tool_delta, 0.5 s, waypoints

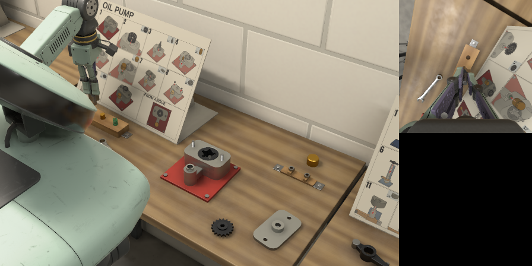R -299 796 1228, 0 100 0, 21 0 98, 9. Base. Camera 914, 0 62 79, 100 0 0

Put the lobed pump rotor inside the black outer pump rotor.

R314428469500500445491 B500500500
